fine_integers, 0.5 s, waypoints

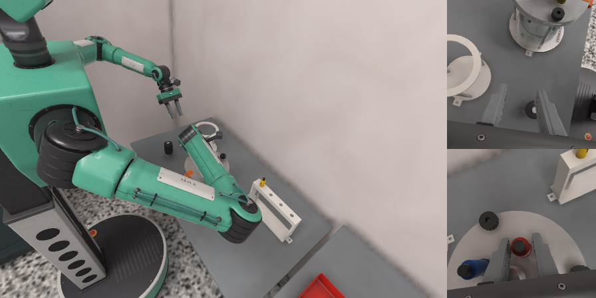R 538 -138 214, 59 -11 -80, -19 -98 0, 28. L 487 184 274, 12 -56 -82, -98 -21 -1, 36. Base. Camera 132 -666 895, 47 57 -67, 83 -54 12
53828,-13803,21425,29097,-2854,9820,2848,48743,18405,27433,20886,-16942,6570,3615,0,0,0

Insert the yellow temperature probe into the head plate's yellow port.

57327,-17956,26329,29148,-2831,9668,4048,48747,18435,27404,20891,-16950,6565,3615,-2,-1,2
